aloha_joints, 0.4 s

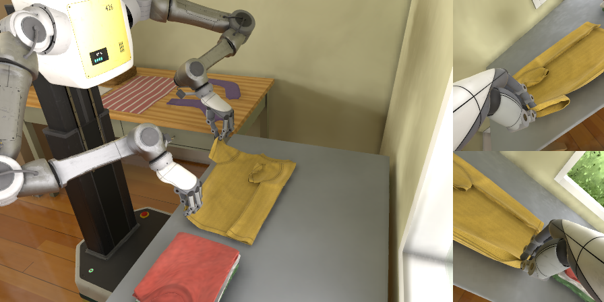R joints 20 49 -57 123 11 -76 71, 509 -213 55, -7 0 -100, 100 0 -7, 0, tips 18 47 133, 25 61 135, 6 60 135, -11 56 131. L joints 60 46 -100 135 18 -87 113, 459 91 116, -8 0 -100, -100 0 8, 0, tips 18 -45 132, 25 -59 135, 6 -59 134, -11 -56 132. Torso joints 802. Base. Camera 964 -834 700, -39 76 -53, 90 43 -5
[1.055, 0.807, -1.744, 2.361, 0.321, -1.527, 1.974, 0.00, 0.018, -0.045, 0.132, 0.025, -0.059, 0.135, 0.006, -0.059, 0.134, -0.011, -0.056, 0.132, 0.348, 0.853, -0.992, 2.149, 0.187, -1.326, 1.237, 0.00, 0.018, 0.047, 0.133, 0.025, 0.061, 0.135, 0.006, 0.060, 0.135, -0.011, 0.056, 0.131, 0.802, 0.000, 0.000, 0.000]

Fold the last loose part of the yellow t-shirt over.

[1.118, 0.833, -1.667, 2.315, 0.473, -1.459, 1.901, 0.00, 0.018, -0.052, 0.129, 0.024, -0.054, 0.132, 0.006, -0.058, 0.134, -0.011, -0.056, 0.132, 0.406, 0.851, -0.973, 2.128, 0.291, -1.356, 1.208, 0.00, 0.019, 0.058, 0.128, 0.023, 0.051, 0.131, 0.006, 0.056, 0.134, -0.011, 0.056, 0.131, 0.802, 0.000, 0.000, 0.000]
